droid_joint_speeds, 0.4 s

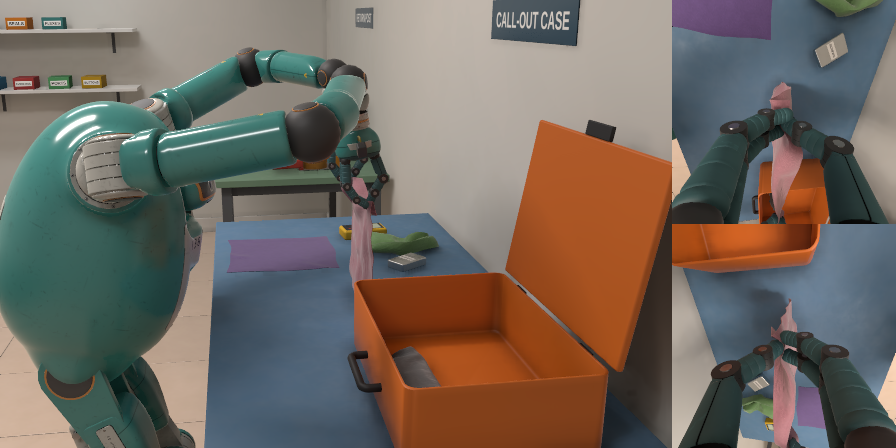R joints 107 41 -67 92 -88 97 74, 492 -33 1059, 14 -1 -99, -99 0 -14, 0, tips 0 -9 145, 12 4 146, -12 4 146. L joints 115 68 -86 104 -77 83 61, 491 184 1059, 14 0 -99, 99 2 14, 0, tips 0 5 144, 12 1 142, -12 -6 147. Torso joints 464. Base. Camera 238 -1470 1419, 13 95 -27, 99 -14 -1

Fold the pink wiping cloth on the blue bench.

[-0.10, 0.02, -0.04, 0.17, -0.07, -0.08, 0.12, 1.00, 0.000, 0.000, 0.000, 0.000, 0.000, 0.000, 0.000, 0.000, 0.000, -0.10, 0.03, -0.03, 0.17, -0.10, -0.11, 0.11, 1.00, 0.000, 0.000, 0.000, 0.000, 0.000, 0.000, 0.000, 0.000, 0.000, 0.000, 0.000, 0.000, 0.000]
